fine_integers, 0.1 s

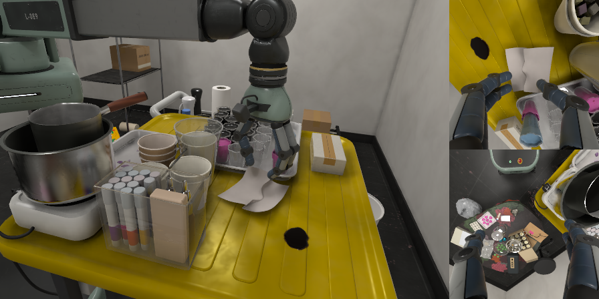R 561 73 241, 0 0 -100, 0 100 0, 126, tips 0 -75 146, 12 74 147, -12 74 147. L 638 550 78, 4 2 -100, -95 -32 -4, 40, tips 0 29 145, 12 -28 147, -12 -28 146. Camera 998 258 338, -77 45 -45, 49 87 4
56116,7302,24064,11,-31415,21,12610,0,-7487,14559,1151,7361,14675,-1152,7361,14675,63778,54964,7848,-25189,18049,-260,3996,0,2905,14513,1152,-2798,14714,-1151,-2803,14642

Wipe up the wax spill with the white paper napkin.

56142,7318,24050,11,-31416,22,12610,0,-7487,14559,1152,7361,14675,-1151,7361,14675,63655,54863,4125,-25724,17594,-228,3966,0,2909,14507,1152,-2781,14715,-1151,-2810,14637
